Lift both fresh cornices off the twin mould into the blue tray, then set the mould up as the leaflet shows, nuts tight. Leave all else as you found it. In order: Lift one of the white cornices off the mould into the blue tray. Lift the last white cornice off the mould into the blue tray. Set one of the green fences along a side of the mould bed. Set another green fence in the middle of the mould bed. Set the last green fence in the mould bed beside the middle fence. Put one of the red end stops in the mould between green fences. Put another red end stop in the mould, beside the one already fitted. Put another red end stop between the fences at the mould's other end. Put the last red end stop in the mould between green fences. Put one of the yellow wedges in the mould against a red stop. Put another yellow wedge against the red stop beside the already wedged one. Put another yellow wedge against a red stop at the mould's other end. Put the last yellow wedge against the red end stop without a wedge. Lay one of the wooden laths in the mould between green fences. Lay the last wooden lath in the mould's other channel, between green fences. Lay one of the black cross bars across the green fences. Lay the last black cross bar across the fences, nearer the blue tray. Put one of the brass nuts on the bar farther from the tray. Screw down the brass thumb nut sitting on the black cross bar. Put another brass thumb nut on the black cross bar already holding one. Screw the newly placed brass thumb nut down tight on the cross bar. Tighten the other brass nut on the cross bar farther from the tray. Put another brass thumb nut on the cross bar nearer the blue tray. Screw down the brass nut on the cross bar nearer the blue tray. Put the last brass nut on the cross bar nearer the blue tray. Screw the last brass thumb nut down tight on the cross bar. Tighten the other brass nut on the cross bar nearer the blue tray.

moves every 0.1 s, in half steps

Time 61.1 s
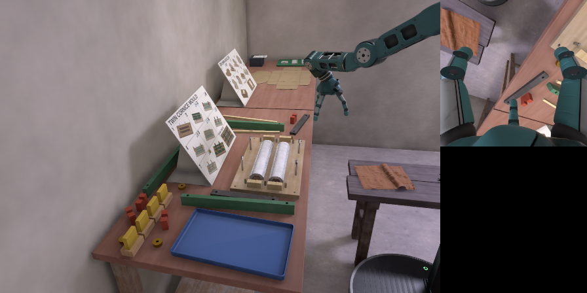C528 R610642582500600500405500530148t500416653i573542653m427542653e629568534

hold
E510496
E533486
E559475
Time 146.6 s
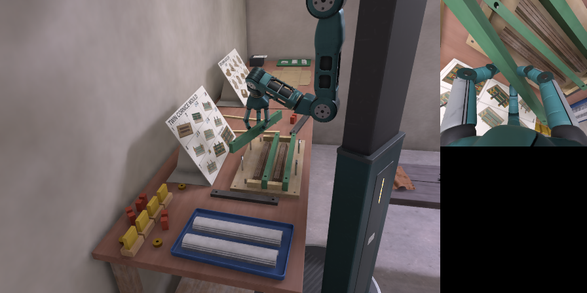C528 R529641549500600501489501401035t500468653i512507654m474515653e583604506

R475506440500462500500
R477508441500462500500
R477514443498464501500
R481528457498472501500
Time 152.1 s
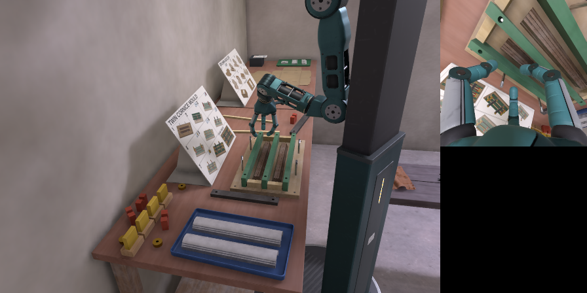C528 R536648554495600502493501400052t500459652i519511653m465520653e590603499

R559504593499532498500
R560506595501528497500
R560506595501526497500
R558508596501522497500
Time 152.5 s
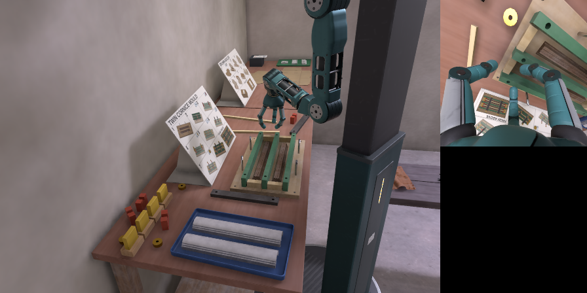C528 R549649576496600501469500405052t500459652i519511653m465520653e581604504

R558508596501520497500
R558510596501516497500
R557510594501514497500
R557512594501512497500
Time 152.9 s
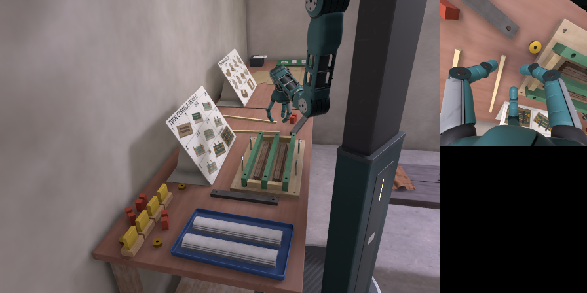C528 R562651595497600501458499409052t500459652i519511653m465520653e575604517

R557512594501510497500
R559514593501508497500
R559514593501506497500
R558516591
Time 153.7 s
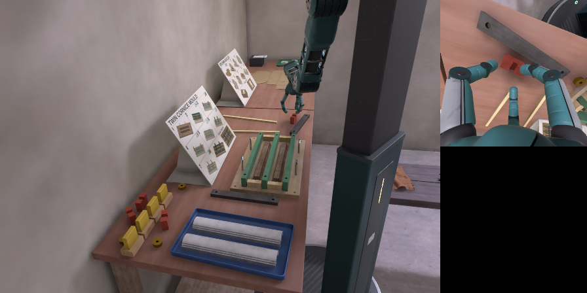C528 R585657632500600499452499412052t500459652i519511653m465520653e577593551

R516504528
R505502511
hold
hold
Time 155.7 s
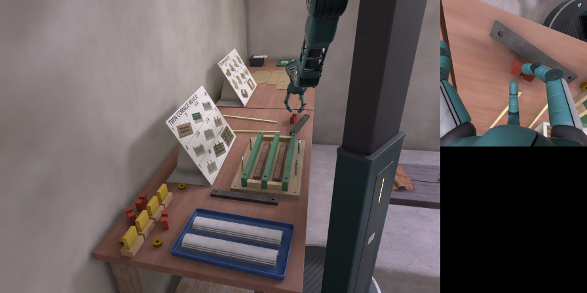C528 R587658636500600500452500412092t500388636i522513653m478513653e578591555

R498504501t500493495
R497510502499498498500t500493494
R497518502499496498500t500495495
R498524504500496500500t500498498
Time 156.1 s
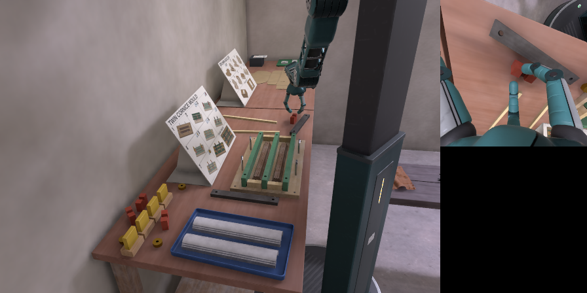C528 R587660636500600500453500412098t500379628i522513653m478513653e578590556

R499528503
R500520500t500500499
R501512497t500501500
Rt500499500
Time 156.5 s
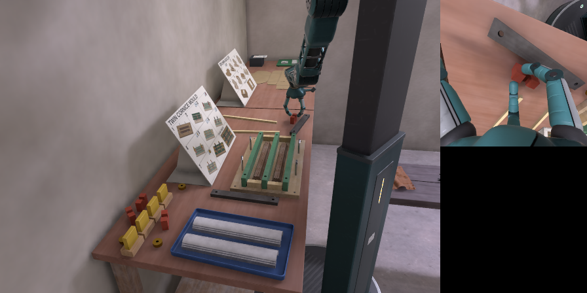C528 R587664637500600500454500411096t500381630i522513653m478513653e578589557

Rt500496496
hold
Rt500499499
Ri494496500m506496500
hold
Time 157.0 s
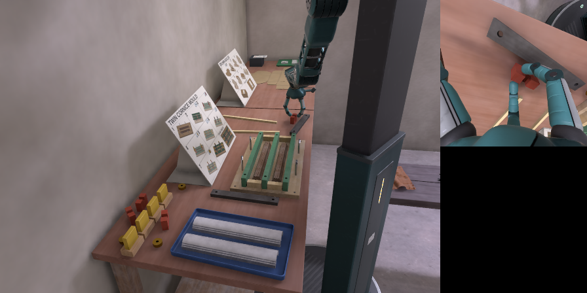C528 R587664636500600500453500411098t500378627i521512653m479512653e578589557

Rt500501501
hold
Ri496498499m503498499
Ri495497498m505497498
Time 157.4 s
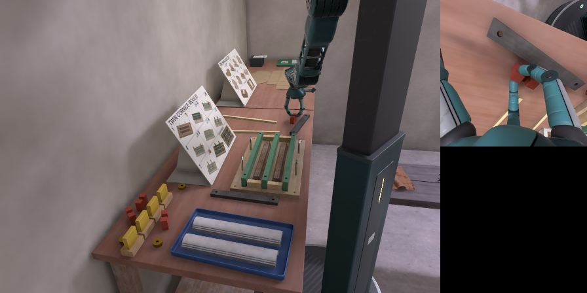C528 R587664636500600500453500411090t500379628i517510653m483510653e578589557

Rt500499499i494496497m506496496
Ri493496497m507496496
Ri492496496m508495495
hold
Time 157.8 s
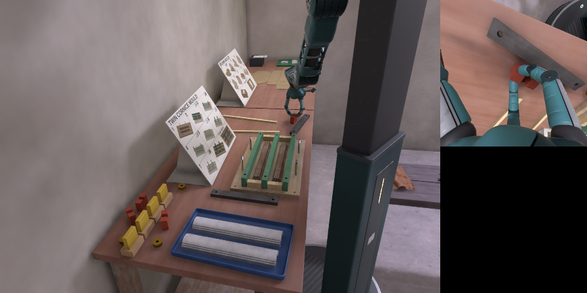C528 R587664636500600500453500411090t500378627i516509653m484509652e578589557

hold
R500496500
R498490501
R493476497500498500500
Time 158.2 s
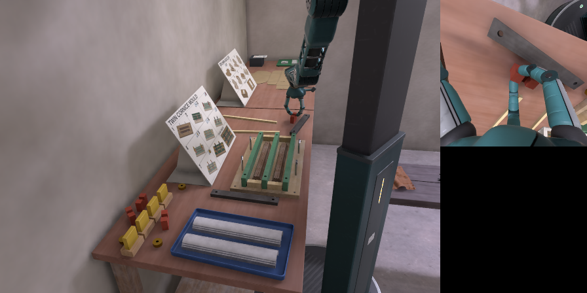C528 R587664636500600500453500411090t500378627i516509653m484509652e578589557

R483464492500496500500
R460464479499490498500
R436468468499484498500
R419474453499478498500
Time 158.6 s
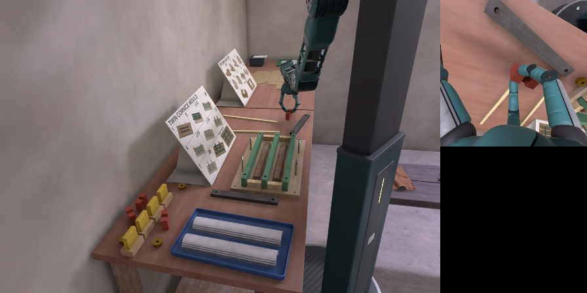C528 R577656632501600500461500408090t500378627i516509653m484509652e575593551

R410478444499474498500
R409482438499472498500
R412482436498474501500
R416480431498474501500
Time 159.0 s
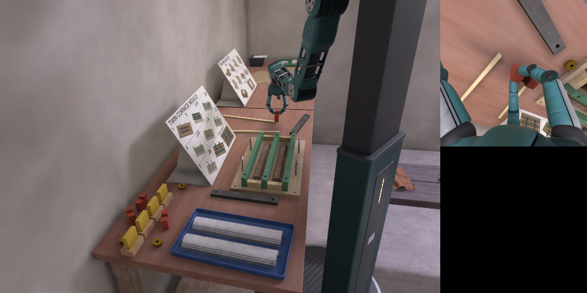C528 R559652619502600500480500402090t500378627i516509653m484509652e571598539

R418480427497474499500
R422480422497472499500
R427480419497472499500
R431480414497472499500
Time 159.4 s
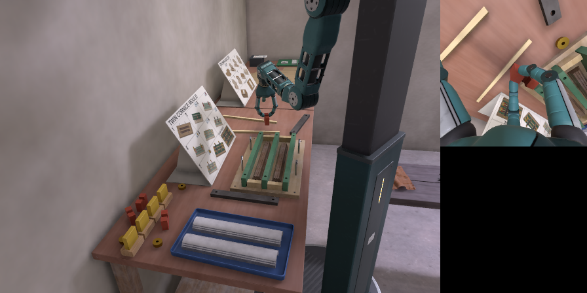C528 R543648602503600500499500400090t500378627i516509653m484509652e569602528

R434480412497472499500
R439480408497472499500
R445480407497472499500
R450480403497472499500
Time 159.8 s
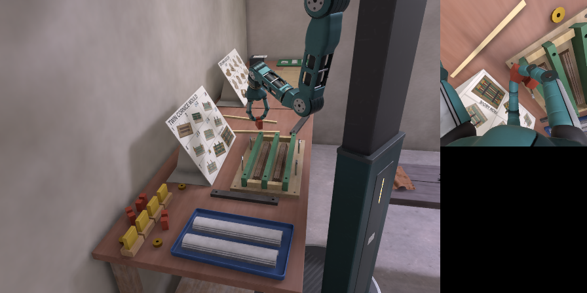C528 R531643583504600500520499402090t500378627i516509653m484509652e571604518

R454480401497472499500
R459484398497470499500
R464490394496470501500
R470496393494470499500
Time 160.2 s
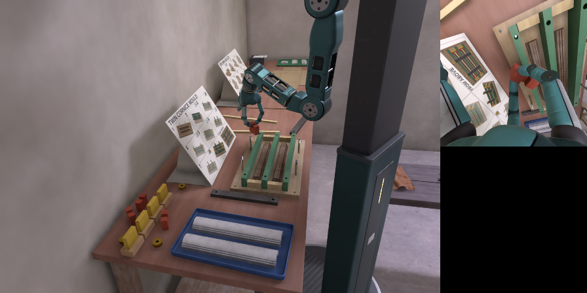C528 R522640561505600499540497408090t500378627i516509653m484509652e576605510

R476500391494468499500
R482506390494468499500
R487508389496466501500
R494510389496466501500
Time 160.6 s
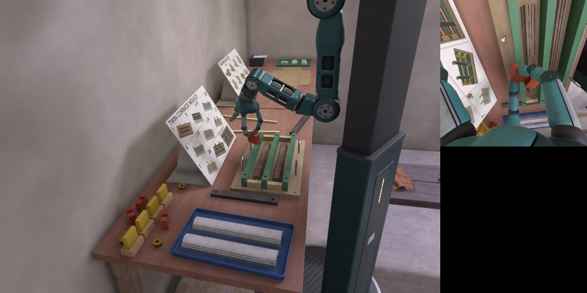C528 R519641541507600499558495419090t500378627i516509653m484509652e584604506

R501510389494466499500
R509512391494464499500
R515512392494462499500
R520512393494462499500
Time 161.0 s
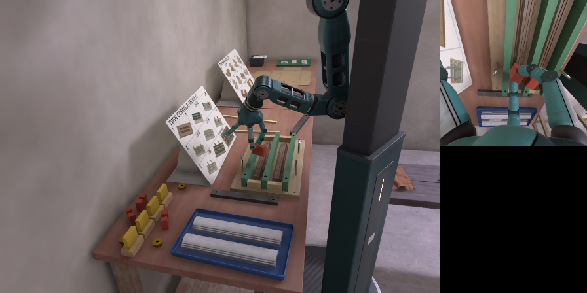C528 R521643516508600499579493439090t500378627i516509653m484509652e593603508

R526512399494462499500
R531512405494462499500
R532512414493464497500
R532514429493468497500
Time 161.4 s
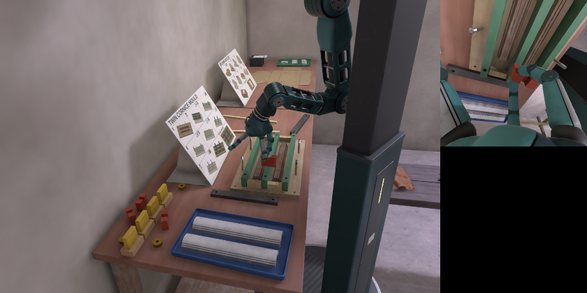C528 R528645497510600498592490463090t500378627i516509653m484509652e598602516

R529518445494474499500
R517516467496484501500
R506512484497492499500
R501506494
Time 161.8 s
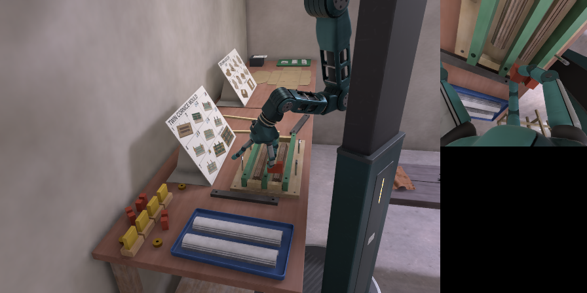C528 R531648491510599498596490473090t500378627i516509653m484509652e599601520

hold
hold
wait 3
R502502499501500497500
R501504497503500493500
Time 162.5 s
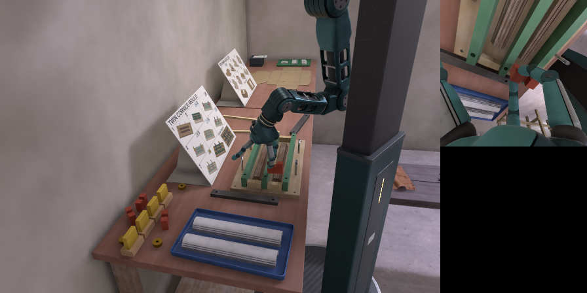C528 R531648491510599497596489473090t500378627i516509653m484509652e598601520

R499506496504500492500
R498508497503500493500
R500508500
R500508500
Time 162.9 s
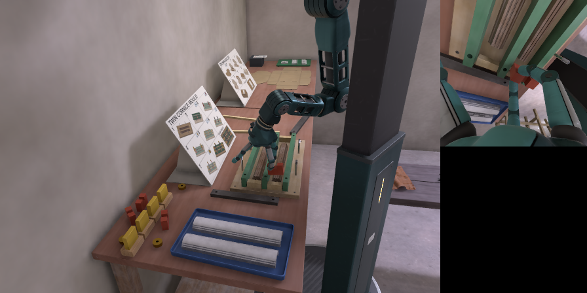C528 R531650491515599499595485472090t500378627i516509653m484509652e596602518

R500508500
R498506501
R498504501501500502500
R500504500502500503500
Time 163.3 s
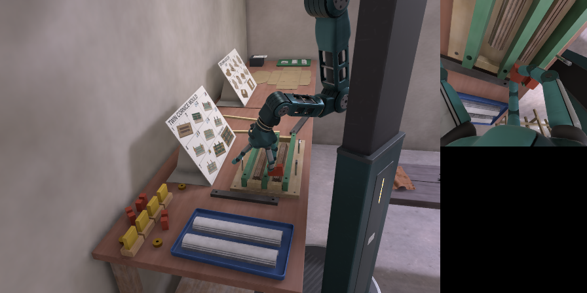C528 R531651491515599500595485472090t500378627i516509653m484509652e596602518

R502506499503498508500
R504508499502498511500
R506510498502500511500
R504514499502500511500
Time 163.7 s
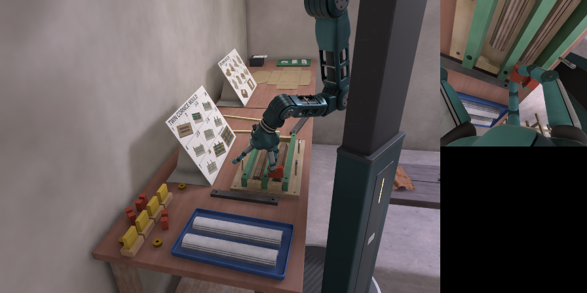C528 R532653491510600501596491473090t500378627i516509653m484509652e598601522

R504518499
R503524501502500503500
R501526502
R501524502
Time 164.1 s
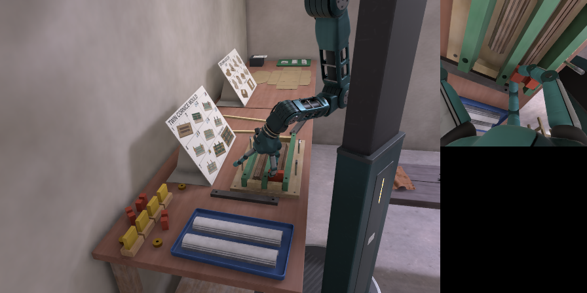C528 R532658491506600503596495473090t500378627i516509653m484509652e599601524

R502518503
R502510503
R500504500
hold
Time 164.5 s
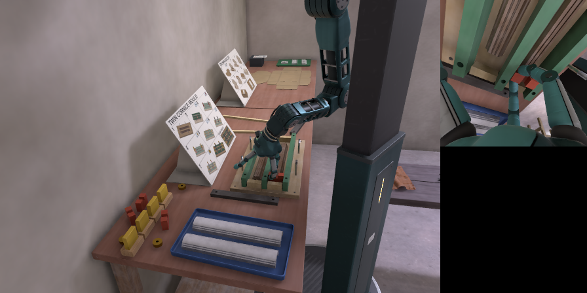C528 R533660491506600503596495473090t500378627i516509653m484509652e599600524

hold
hold
Ri508505500m491505499
Ri509505499m492505498
Ri508505498
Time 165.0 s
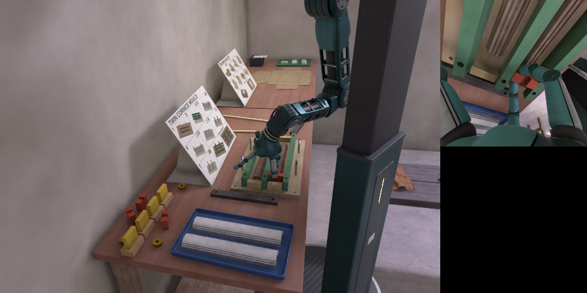C528 R532660491506600503596496473093t500378627i518511652m482511651e599600524

Ri505503500m494503501
Ri500500501m499501502
Ri498499501m501499502
hold
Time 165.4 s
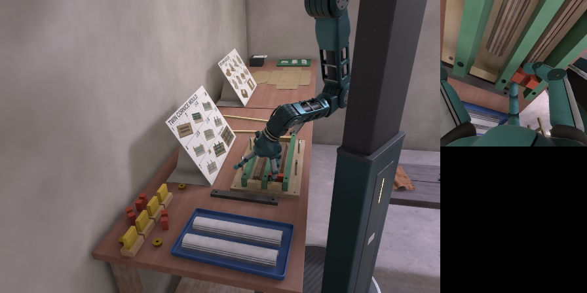C528 R532660491506600503596495473102t500378627i524514652m476514652e599600524

Ri498499500
hold
hold
R500496500
R500488500
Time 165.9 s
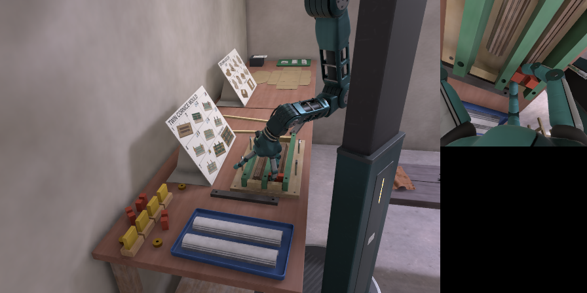C528 R532660491506600503596495473099t500378627i522513652m477513652e599600524

R501474502
R501460502
R500448500
R500446500
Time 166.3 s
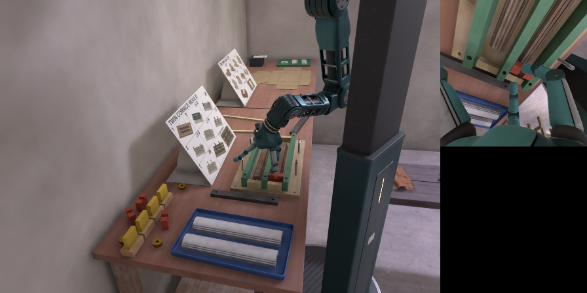C528 R533651491505600503596496473099t500378627i522513652m477513652e599600524

R500460500
R500476500
hold
R500496500
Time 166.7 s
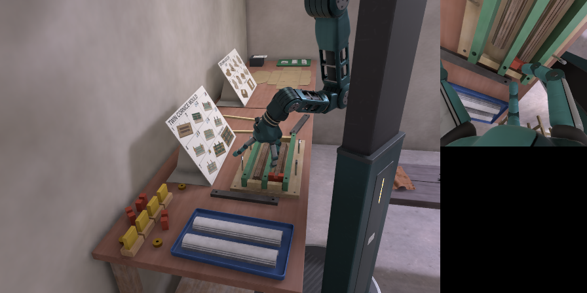C528 R533646491505600503596496473099t500378627i522513652m477513652e598601523

hold
hold
B500500503
B500500512
B500500526
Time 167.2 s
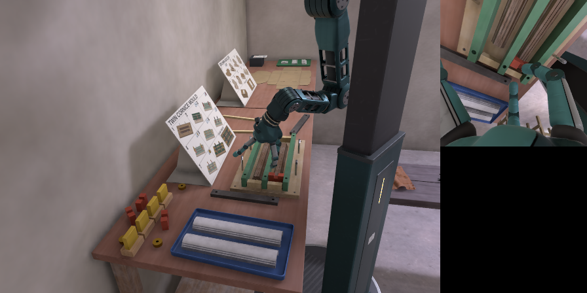C528 R533646490505600503597495475099t500378627i522513652m477513652e598601523

R499500498 B500500540
B500500552
B500500562
B500500571
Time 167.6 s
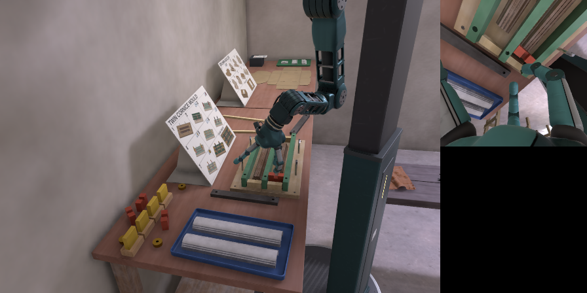C528 R534646481505600504599495490099t500378627i522513652m477513652e594601524

B500500576
B500500579
B500500579
B500500577
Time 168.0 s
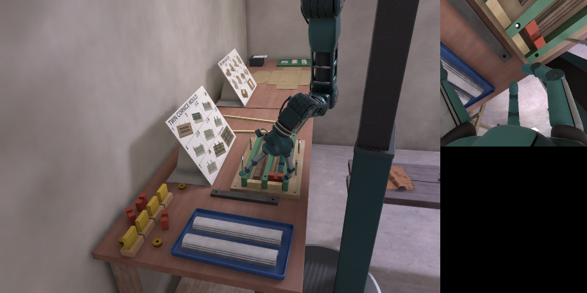C528 R537646470504600505599495510099t500378627i522513652m477513652e587601523

B501500572
B501500565
B500500556
B500500545
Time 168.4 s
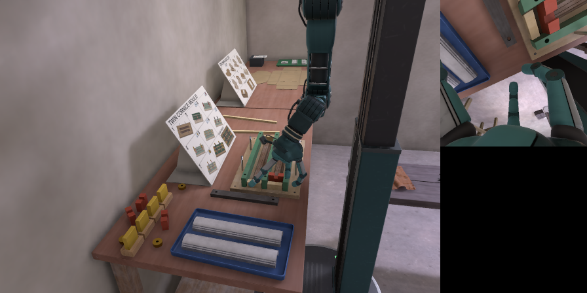C528 R543646460503600506596495529099t500378627i522513652m477513652e581601522

B500500532
B500500518
B504500504
B516500492
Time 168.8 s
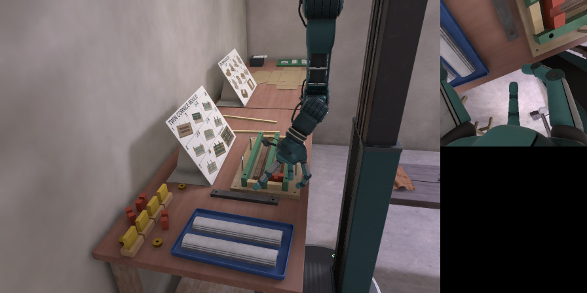C528 R544646457502600506594496534099t500378627i522513652m477513652e579601521

B531499484
B542499481
R488502504 B542499483
B532500489
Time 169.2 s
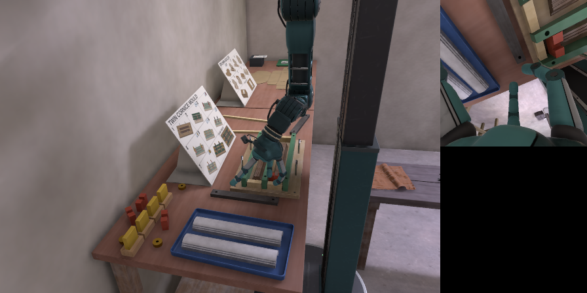C528 R526646464503600505596495529099t500378627i522513652m477513652e566601526

hold
hold
hold
hold
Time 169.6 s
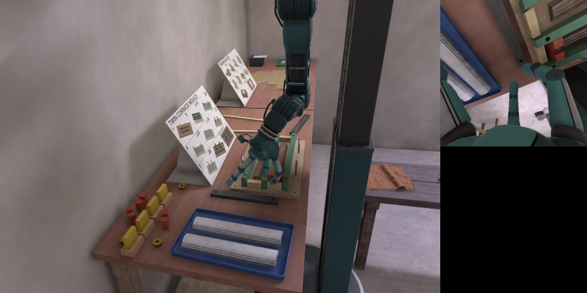C528 R526646464503600506596496529099t500378627i522513652m477513652e563601527

hold
hold
hold
hold
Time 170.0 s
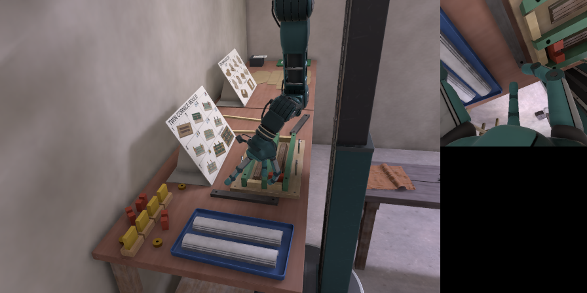C528 R524646465503600505596495529099t500378627i522513652m477513652e563601527

hold
hold
R498500500
R488500498500502500500
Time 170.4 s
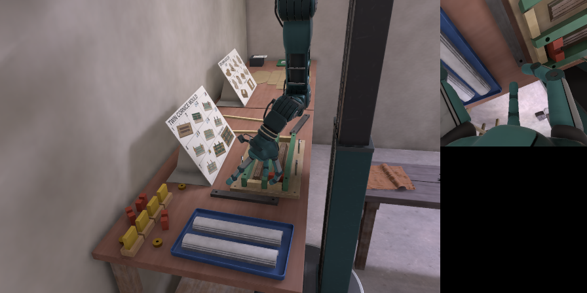C528 R525646464503600505596496529099t500378627i522513652m477513652e563601527

R478500494500504500500
R456500487500510500500
R434498479498516502500
R414498473498522502500
